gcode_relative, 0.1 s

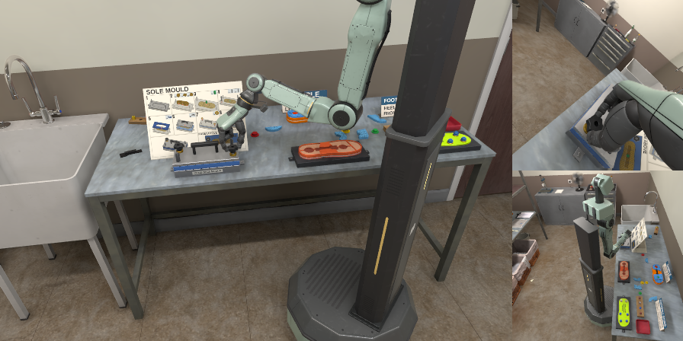R 499 180 104, -1 -1 -100, 53 84 -1, 17, tips 19 31 149, 21 80 150, 8 54 76, -13 52 68. Base. Camera -354 1068 825, 53 -63 -57, -79 -62 -4

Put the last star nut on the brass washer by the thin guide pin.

G91 G1 X0.0 Y0.0 Z0.0 A0.0 B0.0 C0.0 S2.0
M100 (thumb) 0.3 -3.3 0.2
M100 (index) 0.2 2.8 0.8
